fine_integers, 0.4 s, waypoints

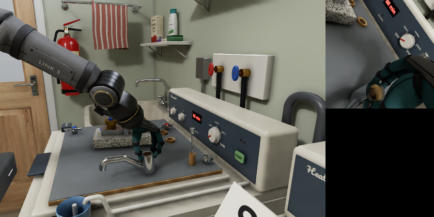R 552 -78 66, 0 0 -100, 94 33 0, 26, tips 13 20 104, 21 58 105, 5 58 105. Base. Camera 414 -615 335, 31 92 -25, 95 -32 0
55222,-7763,6642,18113,25645,-43,2568,1258,1999,10411,2065,5824,10516,514,5831,10485,0,0,0

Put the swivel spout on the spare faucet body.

55177,-6947,11948,19245,24879,-127,1117,1565,4960,9208,1804,4154,10009,486,4226,9882,2,1,0
